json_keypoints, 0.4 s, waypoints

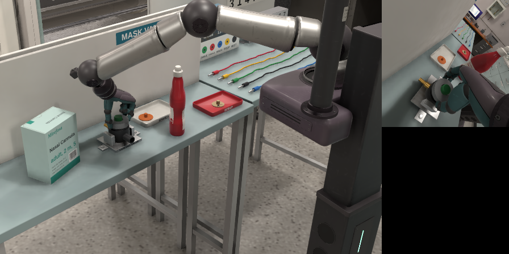R 518 403 973, 0 -1 -100, 31 -95 1, 58, tips 15 9 124, 24 82 125, 6 82 126, -10 42 56, -22 42 51. Base. Camera -786 1077 1784, 70 -51 -50, -58 -82 3
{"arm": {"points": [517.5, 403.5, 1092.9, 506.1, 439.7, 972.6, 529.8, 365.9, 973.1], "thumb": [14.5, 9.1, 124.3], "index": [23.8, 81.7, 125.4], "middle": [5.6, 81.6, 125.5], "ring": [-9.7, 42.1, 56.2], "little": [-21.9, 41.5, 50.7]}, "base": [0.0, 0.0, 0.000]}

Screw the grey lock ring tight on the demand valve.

{"arm": {"points": [519.0, 404.2, 1093.1, 481.9, 427.9, 973.0, 556.4, 380.5, 973.1], "thumb": [14.2, 2.9, 124.3], "index": [23.8, 86.2, 125.6], "middle": [5.5, 86.1, 125.6], "ring": [-9.8, 42.3, 56.0], "little": [-21.6, 41.6, 50.6]}}
